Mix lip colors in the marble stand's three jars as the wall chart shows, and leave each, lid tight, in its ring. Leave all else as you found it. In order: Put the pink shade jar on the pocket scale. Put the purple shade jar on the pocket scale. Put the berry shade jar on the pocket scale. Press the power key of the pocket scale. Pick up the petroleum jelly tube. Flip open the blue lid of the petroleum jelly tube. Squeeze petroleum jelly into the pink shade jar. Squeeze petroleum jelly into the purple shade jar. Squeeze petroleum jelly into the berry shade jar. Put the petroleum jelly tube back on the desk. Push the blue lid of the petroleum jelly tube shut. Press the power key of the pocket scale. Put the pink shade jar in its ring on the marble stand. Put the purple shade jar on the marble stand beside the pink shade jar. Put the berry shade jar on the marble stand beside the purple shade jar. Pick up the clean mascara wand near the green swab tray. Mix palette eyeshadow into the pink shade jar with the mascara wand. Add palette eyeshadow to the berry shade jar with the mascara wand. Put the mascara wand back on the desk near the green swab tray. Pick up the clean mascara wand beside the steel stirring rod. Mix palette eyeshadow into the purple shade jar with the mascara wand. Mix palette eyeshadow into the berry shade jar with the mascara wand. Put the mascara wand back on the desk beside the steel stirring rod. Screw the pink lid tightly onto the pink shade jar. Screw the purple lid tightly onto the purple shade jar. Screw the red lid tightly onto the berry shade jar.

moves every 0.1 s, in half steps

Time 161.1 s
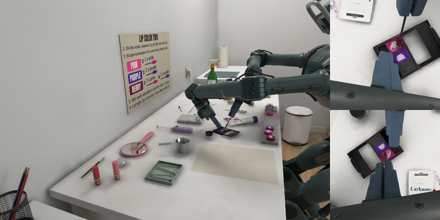C519 R570596499453587487473500596002e627542574 L560610502558582499498500400000e574550445

R507502488
R513502494
R515502504
R507502514
R495502518
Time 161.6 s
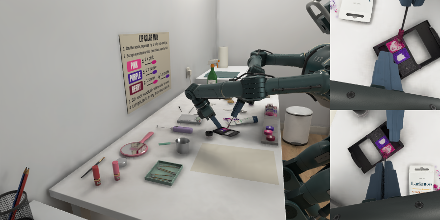C519 R573596500453587487473500596002e628541576 L560610502558582499498500400000e574550445

R485502517
R482504519
R482504509
R481504496
R490504485
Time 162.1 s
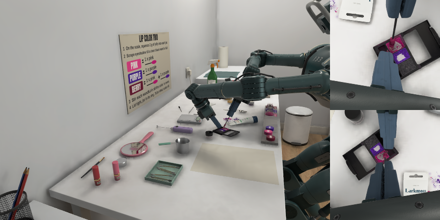C519 R569596502453587487473500596002e628542576 L560610502558582499498500400000e574550445

R506502484
R511502488
hold
R499502498
L502514499
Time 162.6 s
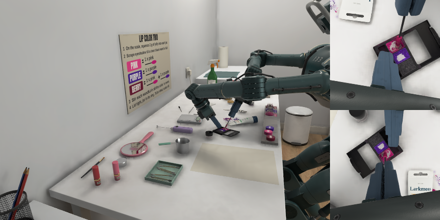C519 R570596500453587487473500596002e627542575 L560610502558582499498500400000e574550445

hold
hold
hold
hold
hold
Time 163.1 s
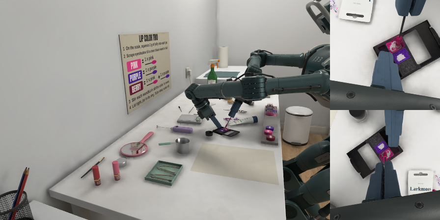C519 R570596500453587487473500596002e627542575 L560610502558582499498500400000e574550445

R496502498
R500502493
R508502487
R513502491
R517502503
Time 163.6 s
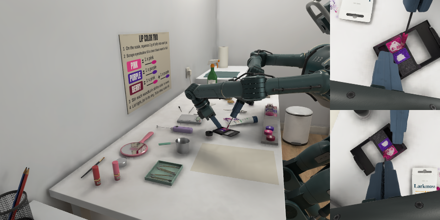C519 R572596498453587487473500596002e627542574 L560610502558582499498500400000e574550445

R509502513
R495504518
R486504519
R483504521
R482504512
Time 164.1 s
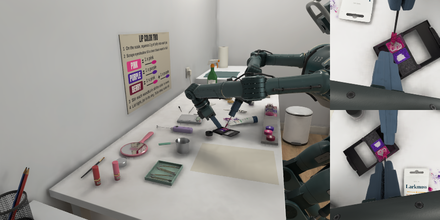C519 R571596503453587486473501596002e628542577 L560610502557582499498500400000e574550445

R479504497
R487504487
R503504483
R510504486
hold
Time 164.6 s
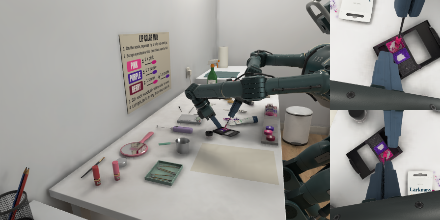C519 R570596500453587487474500596002e627542575 L560610502558582499498500400000e574550445

hold
hold
hold
hold
hold
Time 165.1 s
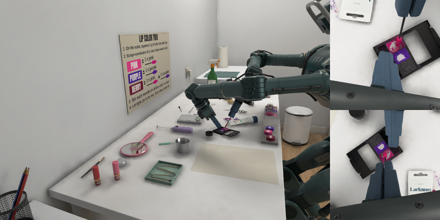C519 R570596500453587487473500596002e627542575 L560610502558582499498500400000e574550445

hold
hold
hold
hold
hold
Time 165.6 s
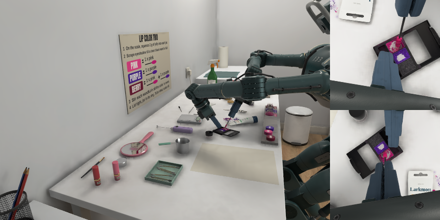C519 R570596500453587487473500596002e627542575 L560610502558582499498500400000e574550445

hold
hold
hold
hold
hold
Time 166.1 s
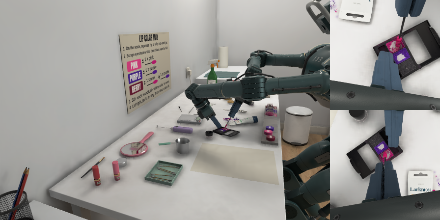C519 R570596500453587487473500596002e627542575 L560610502558582499498500400000e574550445

hold
hold
hold
hold
hold
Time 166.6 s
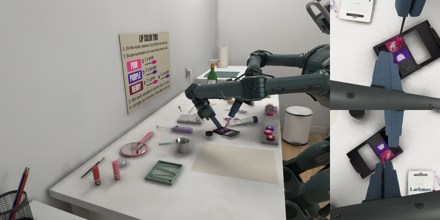C519 R570596500453587487473500596002e627542575 L560610502558582499498500400000e574550445

hold
hold
hold
hold
R500484500
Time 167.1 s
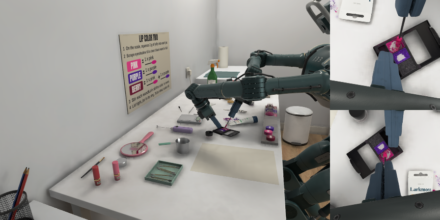C519 R570596500453587487473500596002e627542575 L560610502558582499498500400000e574550445

R505466504501496497500 L502510499
R529454526505482497500 L502506496
R559456549508468494500 L503500498
R581462568510458493500 L502496499
R591474576511452491500 L500492500
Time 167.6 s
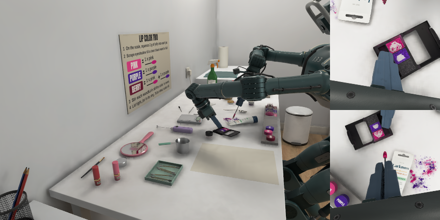C519 R584585511461590481450496586002e635536587 L560610501557582499498500400000e574549444

R595482578511448491500 L500490500
R598486579511448491500 L500488500
R599488581512448489500 L500488500
R600490582513448491500e593494568 L500488500
R599492583513448491500 L502490499
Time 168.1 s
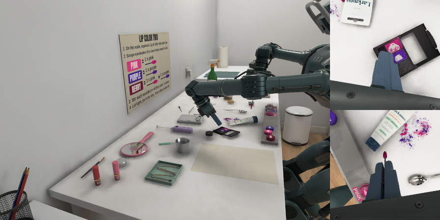C519 R610582532477595477416493553002e657535608 L560607501557582499498500400000e574548444

R600494585512448489500 L502490499
R599496583512448489500 L500490500
R599500583512448489500 L500490500
R600502585512446489500 L500490500
R595504581512450489500 L500490500
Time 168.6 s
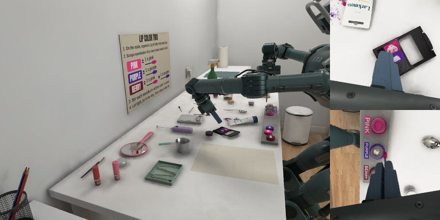C519 R637581554496598481400497507002e685538620 L560604501557582499498500400000e574547443

R578506566512460492500 L500492500
R554506546508472494500 L500494500
R528504524504484495500
hold
hold
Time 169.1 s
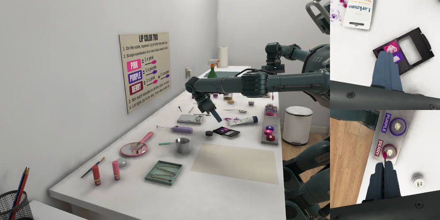C519 R646582563502599486401501489002e699541621 L560603501557582499498500400000e574546443

hold
R492524513499502503500
R486546522498502504500e524510501
R491548518
R497536507498500501500
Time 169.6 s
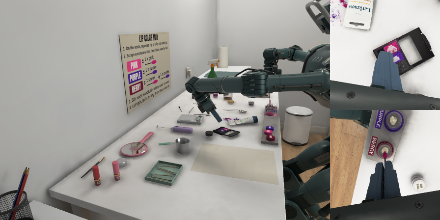C519 R644590566501599485400499490002e702542621 L560603501557582499498500400000e574546443

R500520500
hold
hold
R500500500
hold
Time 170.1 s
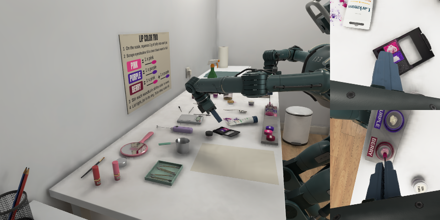C519 R644592566501599484400499490002e703543621 L560603501557582499498500400000e574546443

hold
hold
R502500499
hold
hold
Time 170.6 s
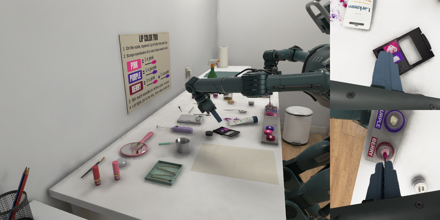C519 R645592566501599484400499490002e703543621 L560603501557582499498500400000e574546443

hold
R501502502
R501506502
R500510500
R500500500
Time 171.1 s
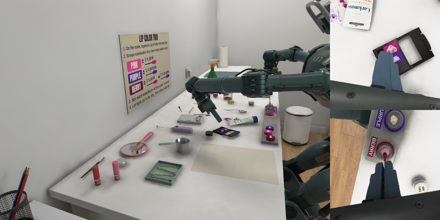C519 R645592566501599484400499490002e703543621 L560603501557582499498500400000e574546443

hold
hold
hold
hold
hold
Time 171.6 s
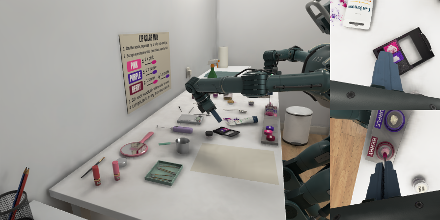C519 R645592566501599484400499490002e703543621 L560603501557582499498500400000e574546443

hold
R493498504
R489496505
R492498496
R502500484
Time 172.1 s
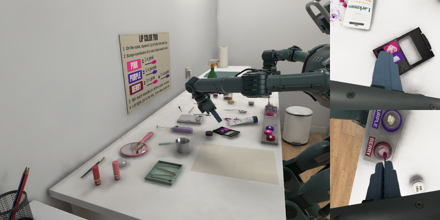C519 R643592566501599484400499490002e702543621 L560603501557582499498500400000e574546443

R511500488
R519500499
R513500513
R501500519
R486500512
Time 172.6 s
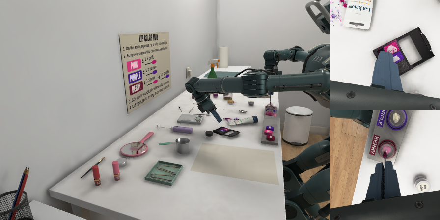C519 R645592567501599484400499490002e705544621 L560603501557582499498500400000e574546443

R481500501
R488500489
R499500481
R513500487
R519500499
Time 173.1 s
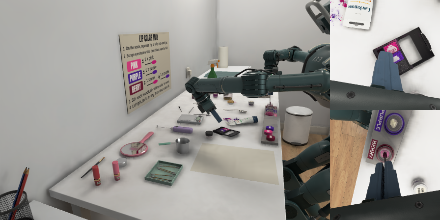C519 R645592565501599484400499490002e701543621 L560603501557582499498500400000e574546443

R513500513
R501500519
R489500509
R484500498
R489500491
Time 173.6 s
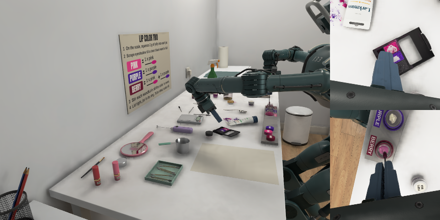C519 R644591566501599484400499490002e703544621 L560603501557582499498500400000e574546443

R498500487
R509500492
R512500499
R508500509
R501500512
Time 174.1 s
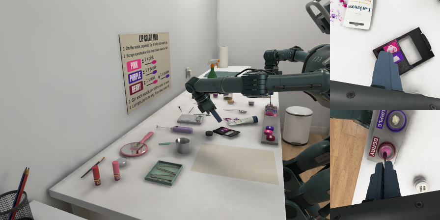C519 R646591566501599484400499490002e704544621 L560603501557582499498500400000e574546443

R489500509
R484500501
R491500489
R501500483
R512500489
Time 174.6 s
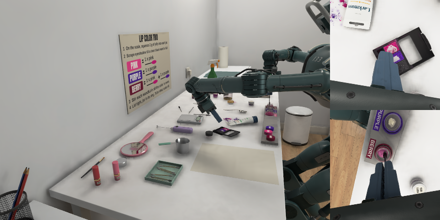C519 R644591565501599484400499490002e701544621 L560603501557582499498500400000e574546443

R519500499
R512500511
R501500519
R487500513
R481500501
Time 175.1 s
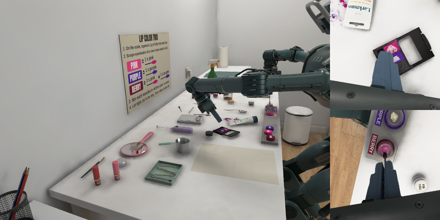C519 R644591567501599484400499490002e704544621 L560603501557582499498500400000e574546443

R487500487
R501500483
R514500488
R519500499
R511500512
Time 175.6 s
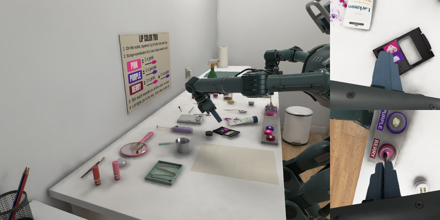C519 R646592565501599484400499490002e703544621 L560603501557582499498500400000e574546443

R501500519
R491500511
R484500498
R489500488
R498500487e491492501
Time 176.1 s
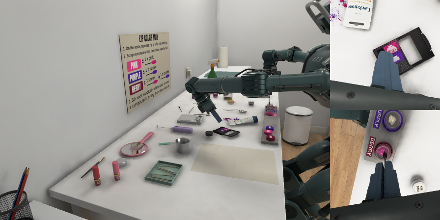C519 R644592566501599484400499490002e702544621 L560603501557582499498500400000e574546443

R507500493
R512500499
R510500508
R502500513
hold
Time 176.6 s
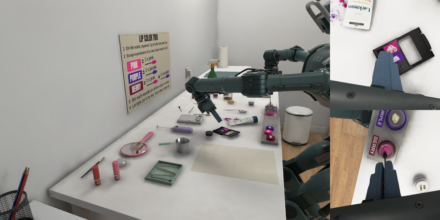C519 R645592567501599484400499490002e704543621 L560603501557582499498500400000e574546443

R499500503
hold
hold
hold
hold
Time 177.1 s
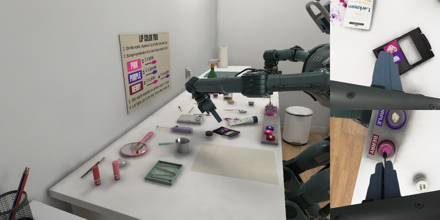C519 R645591567501599484400499490002e704543621 L560603501557582499498500400000e574546443

hold
R490500499
R484500498
R489500491
R501500483
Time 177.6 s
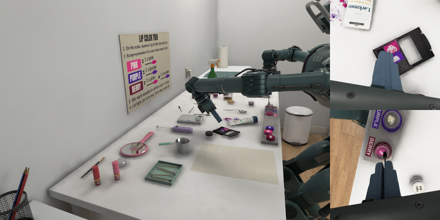C519 R643591566501599484400499490002e702543621 L560603501557582499498500400000e574546443

R511500488
R519500499
R513500513
R501500519
R487500513
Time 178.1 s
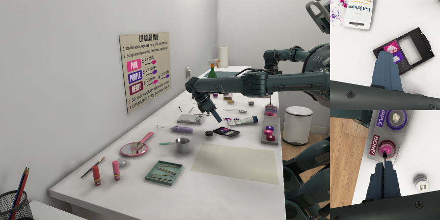C519 R645591567501599484400499490002e705544621 L560603501557582499498500400000e574546443

R481500501
R488500486
R499500481
R512500489
R519500499
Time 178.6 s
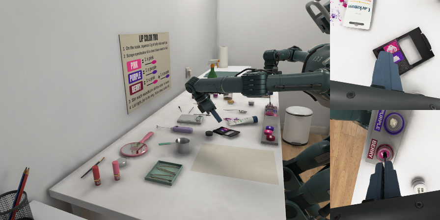C519 R645591565501599484400499490002e701543621 L560603501557582499498500400000e574546443

R512500511
R501500519
R491500511
R484500498
R489500491
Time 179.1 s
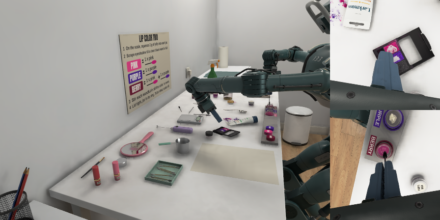C519 R644591566501599484400499490002e703544621 L560603501557582499498500400000e574546443

R498500487
R509500492
R512500499
R508500509
R501500512
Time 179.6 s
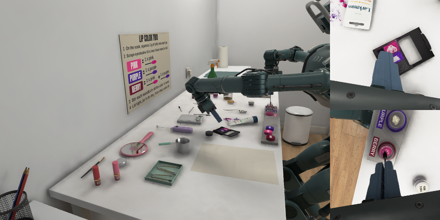C519 R646591566501599484400499490002e704544621 L560603501557582499498500400000e574546443

R489500509
R484500501
R489500491
R501500483
R512500489
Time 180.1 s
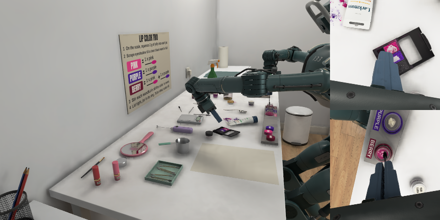C519 R644591565501599484400499490002e701544621 L560603501557582499498500400000e574546443

R519500499
R512500511
R501500519
R489500512
R481500501
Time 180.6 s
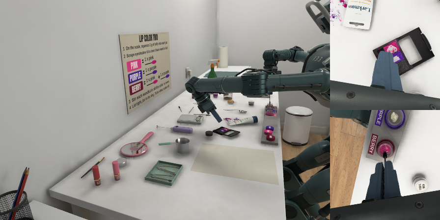C519 R644591567501599484400499490002e704544621 L560603501557582499498500400000e574546443

R487500487
R499500481
R514500488
R519500499
R512500511
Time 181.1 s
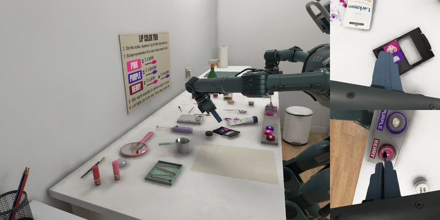C519 R646591565501599484400499490002e703544621 L560603501557582499498500400000e574546443

R501500519
R491500511
R484500498
R491500489e483492499
R498500487
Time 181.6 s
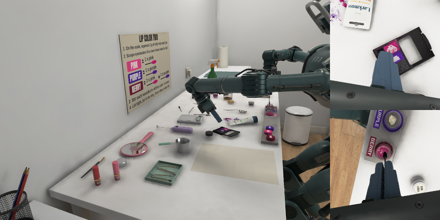C519 R644592566501599484400499490002e702544621 L560603501557582499498500400000e574546443

R507500493
R512500499
R508500509
R502500513
hold
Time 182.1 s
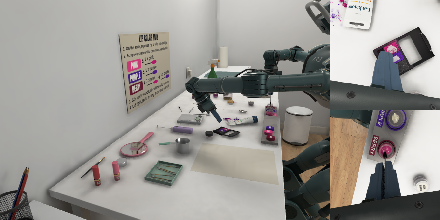C519 R645591567501599484400499490002e704543621 L560603501557582499498500400000e574546443

R499500503
hold
hold
hold
hold
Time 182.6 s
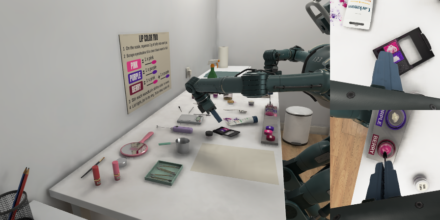C519 R645591567501599484400499490002e704543621 L560603501557582499498500400000e574546443

R490500499
R484500498
R489500491
R501500483
R513500487
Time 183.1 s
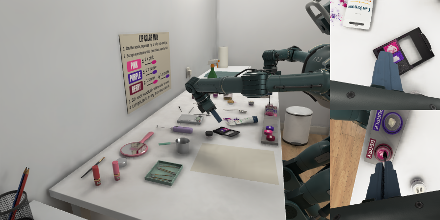C519 R644591565501599484400499490002e701543621 L560603501557582499498500400000e574546443

R519500499
R512500514
R501500519
R489500512
R481500501
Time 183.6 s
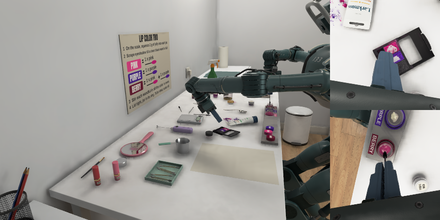C519 R645591567501599484400499490002e704544621 L560603501557582499498500400000e574546443

R487500487
R498500482
R512500489
R519500499
R512500511
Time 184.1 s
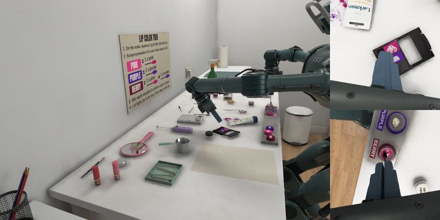C519 R646591565501599484400499490002e703544621 L560603501557582499498500400000e574546443

R501500519
R491500511
R484500498
R491500489
R498500487
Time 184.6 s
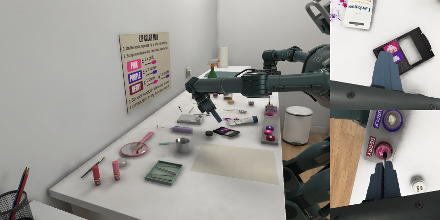C519 R644591566501599484400499490002e702544621 L560603501557582499498500400000e574546443

R509500492
R512500499
R507500507
R502500513
hold
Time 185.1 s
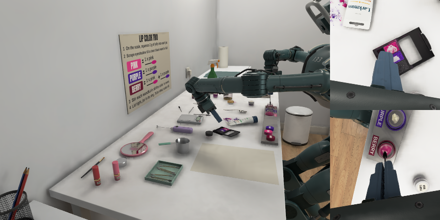C519 R645591567501599484400499490002e704544621 L560603501557582499498500400000e574546443

hold
R500500500
hold
hold
hold
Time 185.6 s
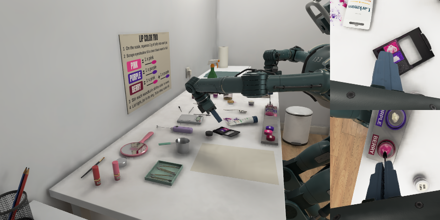C519 R645591567501599484400499490002e704544621 L560603501557582499498500400000e574546443

hold
hold
hold
hold
hold
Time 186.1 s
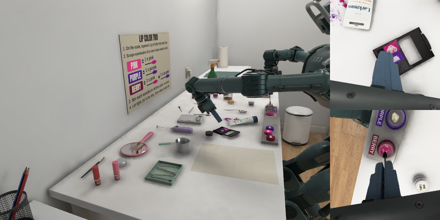C519 R645591567501599484400499490002e704544621 L560603501557582499498500400000e574546443

R498492497 L501492497500496500526
R496482493 L504482495500494500500
R493460493500502500500 L504472492501490497500
R487442487497506502500 L506466491501488497500
R461448459490518507500e457478500 L507462488501486497500
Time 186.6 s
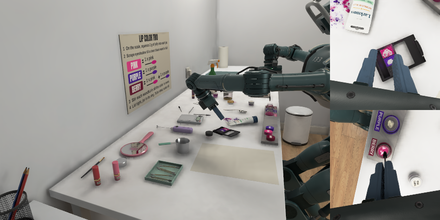C519 R643582564499598483400498494002e701542621 L561596500558581504506500400026e574544438

R434466429482532509500e431476498 L507462488501486497500
R418480413479538512500 L505464489501486497500
R414484411476540514500 L506464491502486499500
R411486410476542514500 L508464490499486498500
R409486409476544514500 L507462488501486497500
